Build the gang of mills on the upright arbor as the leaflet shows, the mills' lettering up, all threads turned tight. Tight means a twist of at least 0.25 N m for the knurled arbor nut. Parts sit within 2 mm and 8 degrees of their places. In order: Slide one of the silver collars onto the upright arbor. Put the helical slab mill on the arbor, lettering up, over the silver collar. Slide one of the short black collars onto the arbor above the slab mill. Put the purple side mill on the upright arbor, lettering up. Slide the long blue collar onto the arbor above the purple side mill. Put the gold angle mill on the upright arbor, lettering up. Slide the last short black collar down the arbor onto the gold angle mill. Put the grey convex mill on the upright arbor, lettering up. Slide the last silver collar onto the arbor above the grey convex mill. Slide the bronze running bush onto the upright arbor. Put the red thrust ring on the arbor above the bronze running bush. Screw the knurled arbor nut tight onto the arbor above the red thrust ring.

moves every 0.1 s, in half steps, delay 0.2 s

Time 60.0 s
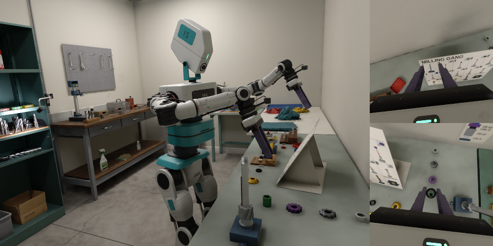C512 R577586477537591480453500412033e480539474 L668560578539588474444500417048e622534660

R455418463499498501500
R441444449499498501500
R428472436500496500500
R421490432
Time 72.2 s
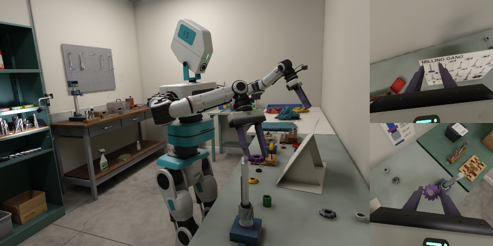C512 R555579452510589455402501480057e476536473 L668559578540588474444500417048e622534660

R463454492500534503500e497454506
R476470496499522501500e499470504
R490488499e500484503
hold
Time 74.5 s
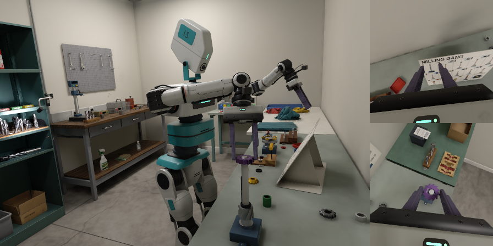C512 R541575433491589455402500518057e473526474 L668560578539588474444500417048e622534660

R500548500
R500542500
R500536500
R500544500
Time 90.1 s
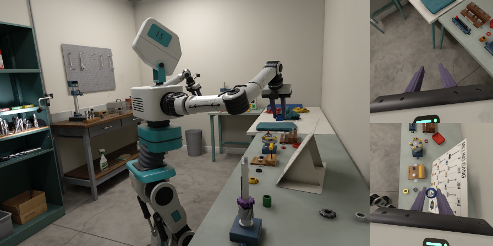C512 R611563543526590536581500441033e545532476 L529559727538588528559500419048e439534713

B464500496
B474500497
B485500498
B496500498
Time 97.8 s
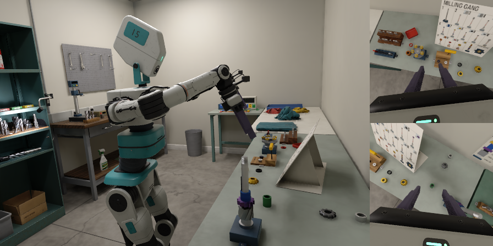C512 R560567484542591497494500400074e473525444 L591559622547588495489500401048e513534673

R526570571502516499500
R521580563500516500500
R520584561500514500500
R520584561502514499500
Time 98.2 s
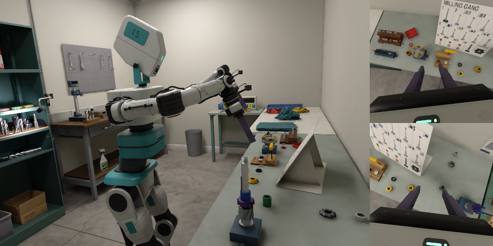C512 R567579502541591492482500402074e486528456 L591559622547588495489500401048e513534673

R520584559502514499500
R520584559500514500500
R520584559500514500500
R520584559500514500500
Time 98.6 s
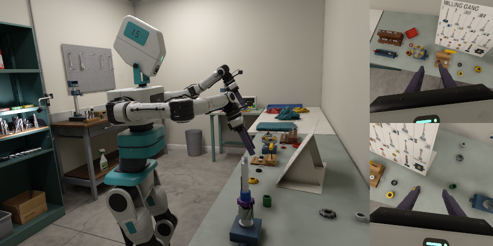C512 R571598515540591488470500404074e494536468 L591559622547588495489500401048e513534673

R519582557500514500500
R517576551502512499500
R511564532502508499500
R504548511
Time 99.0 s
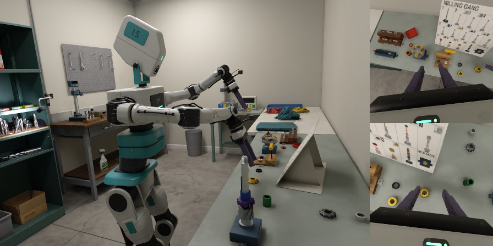C512 R576616528537591483460499408074e500545485 L591559622547588495489500401048e513534673

R501526502
hold
R500500500
hold
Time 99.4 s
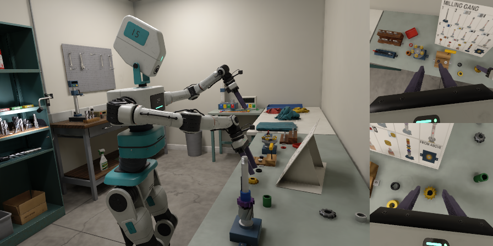C512 R577627533536591482457500410074e501551492 L591559622547588495489500401048e513534673

R500504500
R500518500
R501534502
R501536502
R501532502
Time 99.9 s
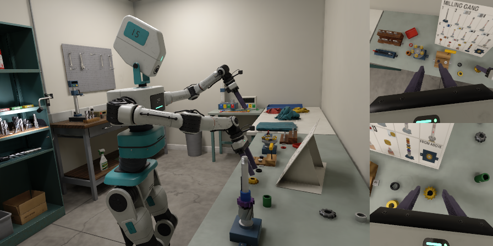C512 R577629533537591483457500410074e501552492 L591559622547588495489500401048e513534673

R500528500
R500526500
R500524500
R500522500
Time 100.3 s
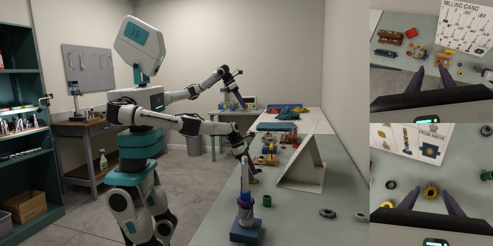C512 R577636533537591483457500410074e500556494 L591559622547588495489500401048e512534673

R500512500
R500504500
hold
hold
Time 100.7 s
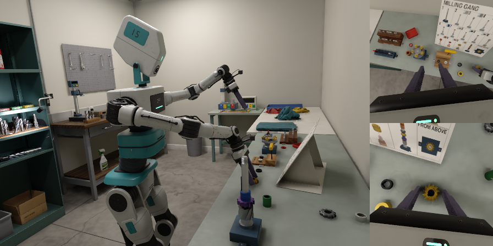C512 R577640533537591483457500410074e500558495 L591559622547588495489500401048e513534673

R500500500500500500460
R500500500500500500460
R500500500500500500460
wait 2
R500500500500500500460
R500500500500500500490
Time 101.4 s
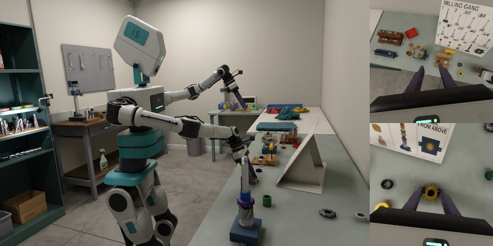C512 R577641533537591483457500410057e500558495 L591559622547588495489500401048e513534673

R500500500500500500490
R500486500500500500490
R499462498
R496436489500498500500
R486420471500492500500
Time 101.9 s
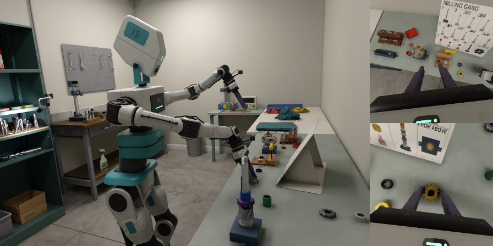C512 R577640533537591483457500410057e500558495 L591560622547588495489500401048e513534673

R479414456500486500500
R477412449500486500500
R476412449498484501500e478444423
R476414447498484501500
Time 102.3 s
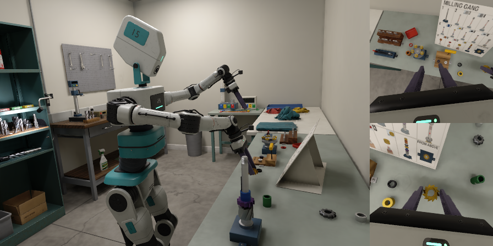C512 R575624527538591485462501407057e499550483 L591559622547588495489500401048e512534673

R474414448501484502500
R474414448501484502500
R476414447498484501500
R476414449498484501500
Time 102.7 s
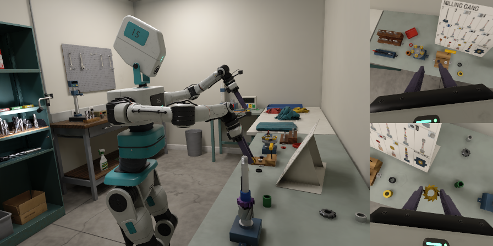C512 R569605516540591490473500404057e493539466 L591560622547588495489500401048e513534673

R476412449500484500500
R476412447501484502500
R474414448501486502500
R474416448500486500500
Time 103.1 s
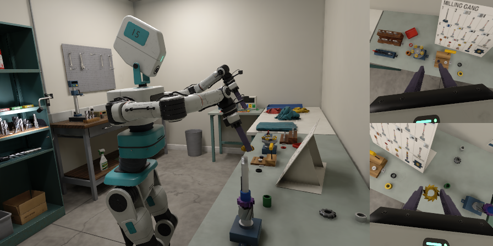C512 R564586505541591494486500401057e485530454 L591560622547588495489500401048e513534673

R471428440500484500500
R464452425500482500500
R459476415500484500500
R457492409500484500500e427504453
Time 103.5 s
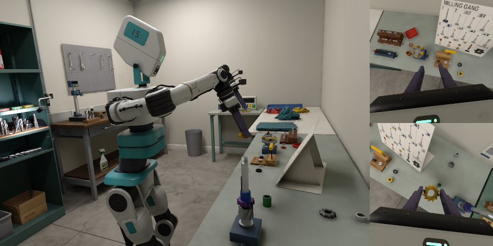C512 R558568492541591499497500400057e475525445 L591560622547588495489500401048e513534673

R457498409498484501500
R457500409498486501500
R456500407500486500500
R456500407500484500500
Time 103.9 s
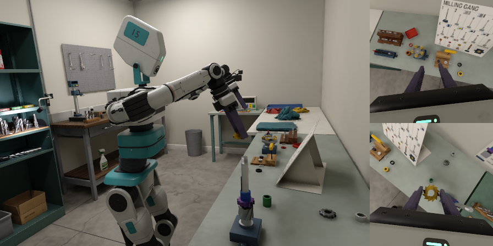C512 R548565473541591504510500401057e459526435 L591559622547588495489500401048e512534673

R456500407500484500500
R457498409498484501500
R457498411498484501500
R457500415500486500500
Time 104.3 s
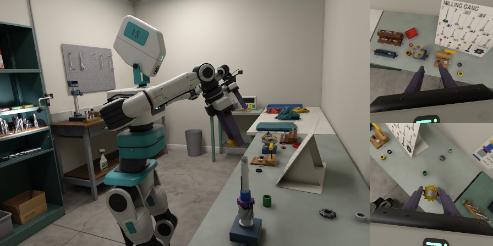C512 R539566452540591510522500402057e443530429 L591559622547588495489500401048e512534673

R464500425500488500500
R473500444498490501500
R483498468
R494498487
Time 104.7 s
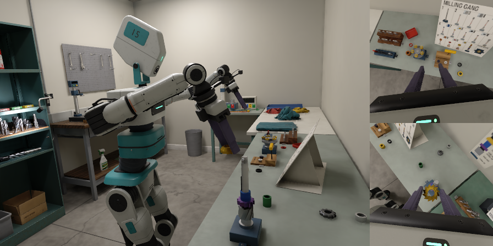C512 R530566434539591514533501405057e434532427 L591559622547588495489500401048e513534673

R499498498
hold
hold
hold
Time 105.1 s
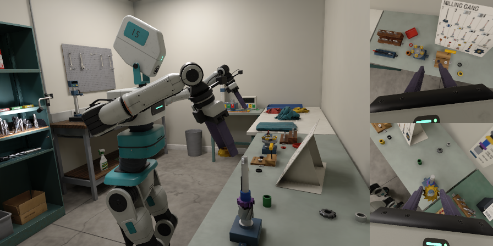C512 R528566429538591514535500406057e433532427 L591559622547588495489500401048e513534673

hold
hold
R501498502
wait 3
R524500509500498500500
R548502518
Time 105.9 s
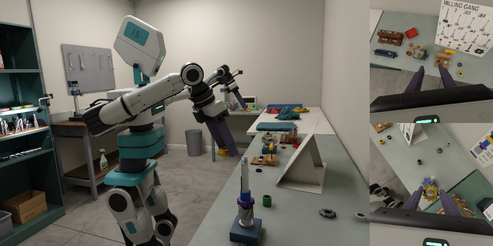C512 R528566430538591514535500406057e433532427 L591559622547588495489500401048e513534673

R560506522500498500500e554486509
R558506521
R541512516
R524524509
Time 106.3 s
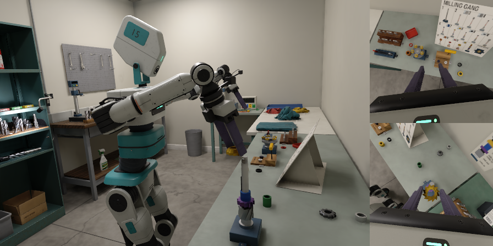C512 R536567433537592515536500407057e441531428 L592560622547588495489500401048e513534673

R509530503
R502530499
R497532499
R498534501
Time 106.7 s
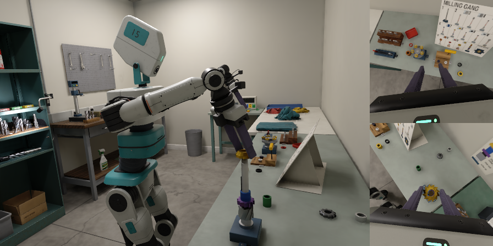C512 R543571435538591515536500407057e445531429 L591559622547588495489500401048e513534673

R500546500
R500554500
R500552500
R500542500
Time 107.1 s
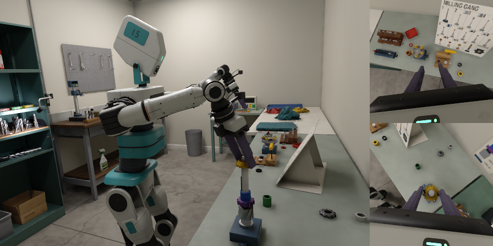C512 R543580435538591515536500407057e444534429 L591559622547588495489500401048e513534673

R500540500
R500544500
R500546500
R500542500
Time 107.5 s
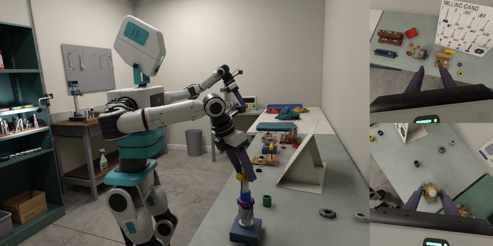C512 R543590435538591515536500407057e442537428 L591559622547588495489500401048e513534673

R500530500
R500518500
R500508500
hold
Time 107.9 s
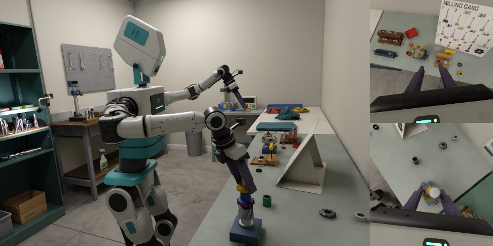C512 R543600435538591515536500407057e442540428 L591559622547588495489500401048e513534673

hold
R500502500500500500515
hold
hold
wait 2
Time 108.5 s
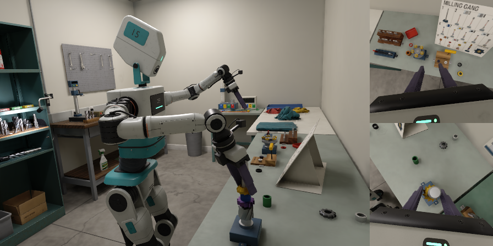C512 R543601435538591515536500407057e442540428 L591559622547588495489500401048e512534673

hold
R500496500
R500472500
R500444500 L501502497500500500503
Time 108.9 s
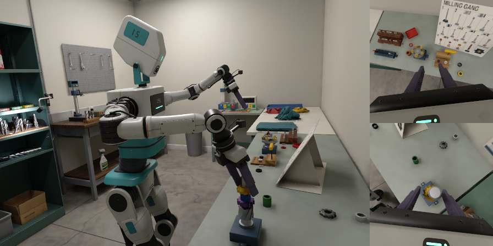C512 R543601435538591515536500407072e442540428 L591559622547588495489500401048e513534673

R500418500 L501518483500506500500
R500402500 L503538465500512500500
R500394500500502500500e514466504 L506558447501518502500
R500398500500508500500e512462504 L506570435501522502500
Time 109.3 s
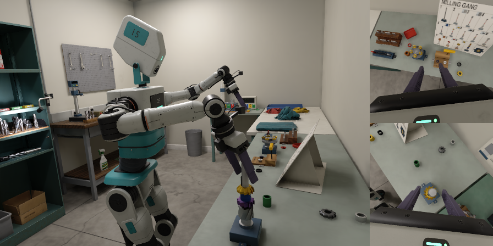C512 R543587435538591515536500407072e442538428 L592562620547588494486500401051e513535673

R501416497501526497500 L504576431500524500500
R503438495501546497500 L506576429500524500500
R504452492501556496500 L506578429501524502500
R504462494501558496500 L506578429501524502500
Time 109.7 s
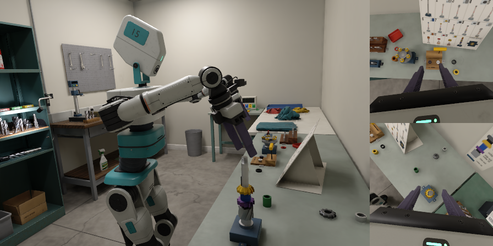C512 R543567435541591509522500403072e444531429 L593578606544589487470501405051e516539670

R504476505501556496500 L504576431500524500500
R503488516498552494500 L504576431500524500500
R504496518499542496500 L506576430500524500500
R502500512499530498500 L506576429500524500500
